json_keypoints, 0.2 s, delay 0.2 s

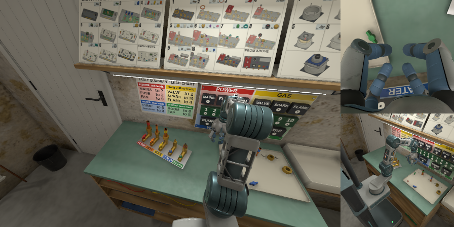R 587 -17 131, 0 0 -100, 85 53 0, 34, tips 0 -26 158, 27 0 157, 0 27 157, -27 0 157. Base. Camera 25 179 734, 78 15 -61, 19 -98 0
{"arm": {"points": [587.6, -17.3, 251.2, 564.0, -31.4, 131.3, 610.0, -2.9, 131.1], "thumb": [0.0, -26.3, 157.6], "index": [27.0, 0.0, 157.4], "middle": [0.0, 26.8, 157.3], "ring": [-26.9, 0.0, 157.3]}, "base": [0.0, 0.0, 0.000]}

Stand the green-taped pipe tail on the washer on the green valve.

{"arm": {"points": [612.9, -113.6, 247.9, 590.8, -129.5, 128.0, 635.0, -98.4, 127.8], "thumb": [0.0, -26.2, 157.6], "middle": [0.0, 26.7, 157.2], "ring": [-27.0, 0.0, 157.3]}}
